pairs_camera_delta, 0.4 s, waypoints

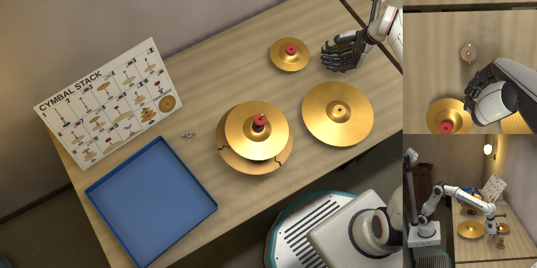R 447 -311 1453, -81 3 59, 57 28 77, 9, tips 27 70 165, 30 99 179, 6 101 179, -18 96 173, -39 99 155. Camera 1335, 0 -35 -94

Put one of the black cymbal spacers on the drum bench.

position x=+2 y=-6 z=-17 rotation rx=-0.1 ry=-0.1 rz=-0.2 grip=+25 thumb thumb_x=-6 thumb_y=-31 thumb_z=+11 index index_x=+0 index_y=-4 index_z=-1 middle middle_x=+0 middle_y=-6 middle_z=-1 ring ring_x=+0 ring_y=+0 ring_z=+0 little little_x=+0 little_y=+0 little_z=+0
